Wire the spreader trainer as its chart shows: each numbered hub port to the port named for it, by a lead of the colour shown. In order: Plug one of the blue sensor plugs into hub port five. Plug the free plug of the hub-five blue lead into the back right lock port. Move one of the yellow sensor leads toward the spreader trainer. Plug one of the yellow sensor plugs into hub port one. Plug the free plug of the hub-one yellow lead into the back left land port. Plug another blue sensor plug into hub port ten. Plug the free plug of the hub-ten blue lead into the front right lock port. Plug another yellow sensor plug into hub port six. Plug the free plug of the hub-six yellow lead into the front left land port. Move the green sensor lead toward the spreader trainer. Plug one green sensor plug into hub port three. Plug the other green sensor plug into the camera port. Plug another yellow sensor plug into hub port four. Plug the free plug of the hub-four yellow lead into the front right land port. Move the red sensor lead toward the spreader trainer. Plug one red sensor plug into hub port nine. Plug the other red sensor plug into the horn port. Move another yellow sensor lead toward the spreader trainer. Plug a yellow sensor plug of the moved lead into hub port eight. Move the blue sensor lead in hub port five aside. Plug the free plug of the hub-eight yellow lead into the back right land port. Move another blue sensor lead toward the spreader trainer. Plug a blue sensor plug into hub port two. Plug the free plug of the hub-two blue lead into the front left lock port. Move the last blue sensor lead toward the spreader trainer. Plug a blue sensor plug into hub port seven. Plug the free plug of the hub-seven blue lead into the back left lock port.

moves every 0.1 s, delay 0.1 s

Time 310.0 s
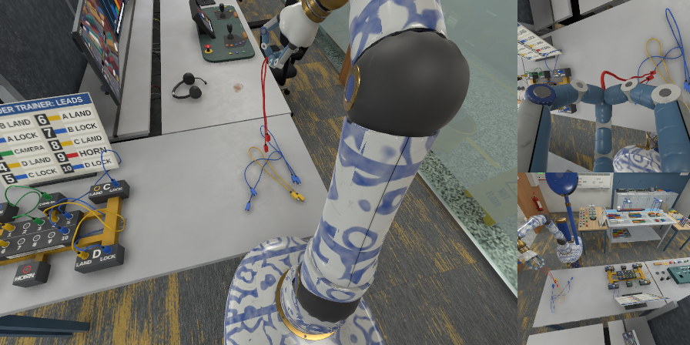C554 R509577397448581528570559460000t500492634i507505633m493504633e535532299

B500547500
B500550500
B499553501
B499554501
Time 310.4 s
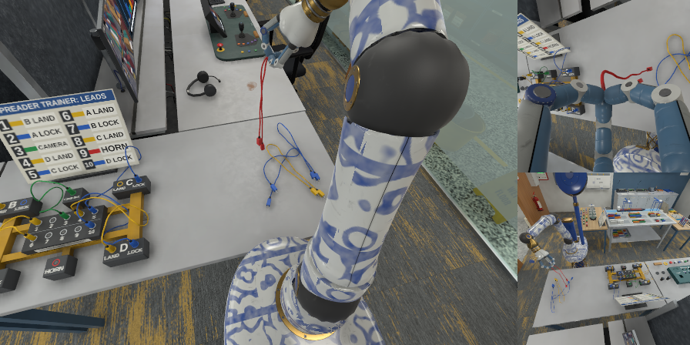C554 R509577397448581528571559460000t500492634i507505633m493504633e536532300

B500554500
B500554500
R500500501 B500552501
B500549501
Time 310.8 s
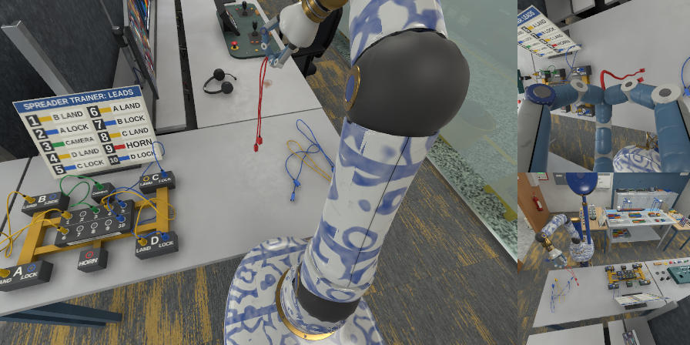C554 R509577397449581528571559460000t500492634i507505633m493504633e536532300

B500545500
B500540500
B500535501
B499529501
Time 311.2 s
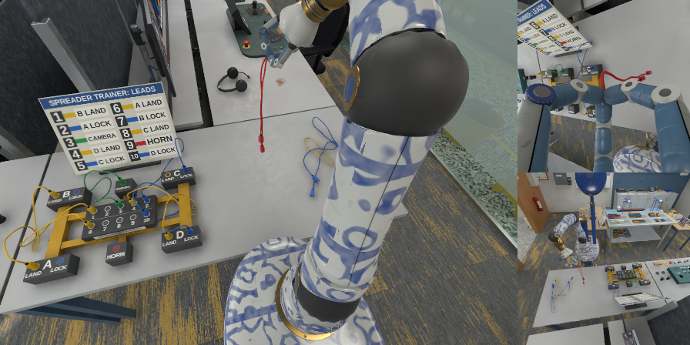C554 R509577398449581529571559460000t500492634i507505633m493504633e535532300

B499522500
B500514500
B500507500
hold
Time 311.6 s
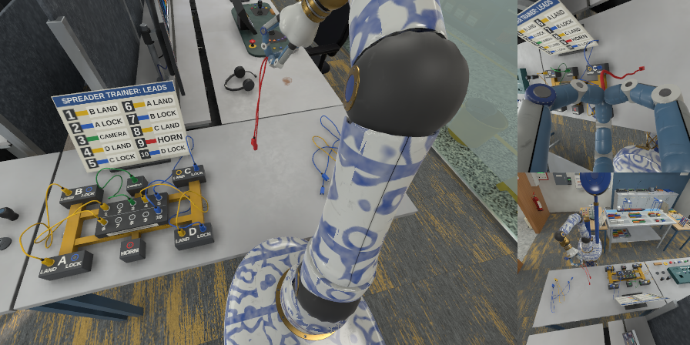C554 R509577398449581529571559460000t500492634i507505633m493504633e534532299

hold
hold
hold
hold
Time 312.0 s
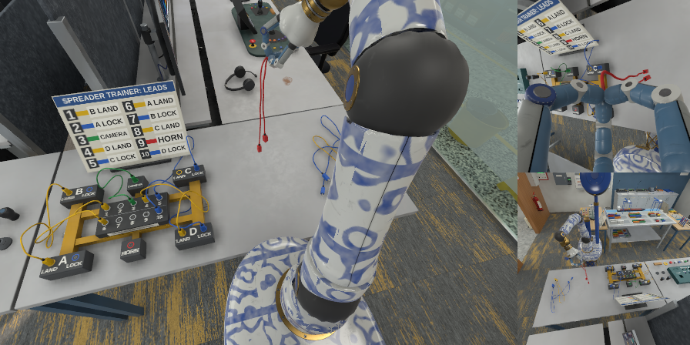C554 R509577398449581528571559460000t500492634i507505633m493504633e533532299

hold
hold
R501500499500500499500
R502501497499500498500
